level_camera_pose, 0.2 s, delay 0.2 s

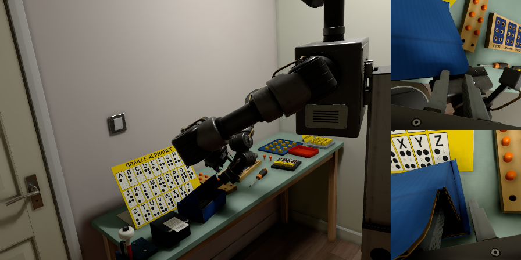R 42 655 1352, -58 71 39, 56 0 83, 36. L 50 539 1286, 11 82 56, 59 -51 63, 20. Base. Camera 751, -3 27 96, 99 10 0
R510664588442571539556500583036 L513635572511582556559449563020 B500500500

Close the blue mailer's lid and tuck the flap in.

R517660589441572537555501583101
